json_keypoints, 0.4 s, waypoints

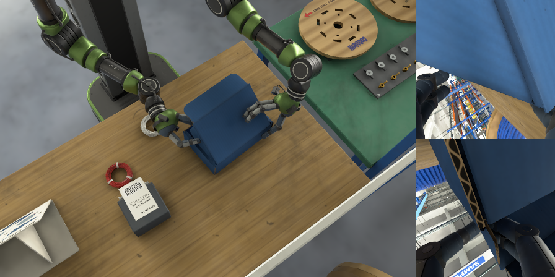R 623 -57 124, 90 43 11, -45 88 19, 0, tips 0 -15 143, 12 -1 143, -12 5 143. L 695 121 98, -8 -90 -44, 48 35 -80, 96, tips 0 57 146, 12 -56 147, -12 -56 147. Base. Camera 1042 -330 1217, -33 24 -91, 59 81 0
{"right": {"points": [515.9, -108.5, 110.8, 627.8, -65.5, 122.2, 618.9, -48.0, 126.0], "thumb": [0.0, -14.5, 143.4], "index": [11.5, -1.3, 143.4], "middle": [-11.5, 5.4, 143.2]}, "left": {"points": [705.6, 228.8, 150.1, 723.4, 141.5, 51.2, 667.6, 101.3, 144.0], "thumb": [0.0, 56.8, 145.6], "index": [11.5, -55.7, 146.9], "middle": [-11.5, -56.0, 146.6]}, "base": [0.0, 0.0, 0.000]}

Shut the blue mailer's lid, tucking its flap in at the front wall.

{"right": {"points": [516.0, -108.6, 109.9, 627.5, -64.4, 120.6, 618.4, -46.9, 124.3], "index": [11.5, -1.2, 143.5], "middle": [-11.5, 5.5, 143.1]}, "left": {"points": [701.5, 227.7, 145.4, 719.4, 141.0, 45.9, 664.0, 100.1, 138.7], "thumb": [0.0, 56.6, 145.4], "index": [11.5, -55.2, 146.6], "middle": [-11.5, -56.0, 146.3]}}
